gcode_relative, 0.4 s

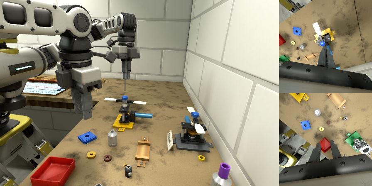R 392 -177 1029, -1 7 -100, 80 -60 -5, 30. L 465 106 1058, 1 -6 -100, 68 74 -4, 2. Base. Camera 553 -536 1210, -5 94 -33, 100 6 3

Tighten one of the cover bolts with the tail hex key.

T1 G91 G1 X-0.5 Y-10.2 Z-4.9 A-3.4 B-0.9 C11.1 S30.1
T2 G91 G1 X5.8 Y7.8 Z-42.0 A3.0 B0.8 C9.2 S0.0
